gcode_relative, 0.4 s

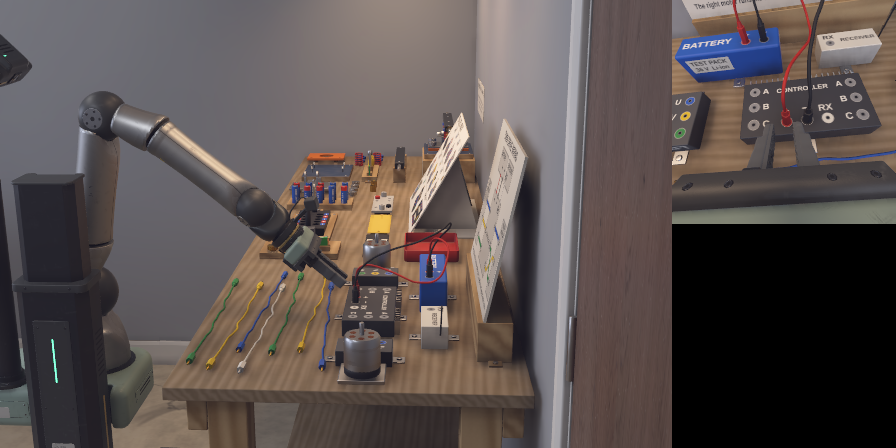R -9 -539 72, 1 -75 -66, -100 0 -2, 21. Base. Camera -1801 -705 670, 96 9 -26, 9 -100 -2

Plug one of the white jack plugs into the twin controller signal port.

G91 G1 X8.5 Y19.6 Z12.4 A8.8 B-7.6 C-8.3 S20.9
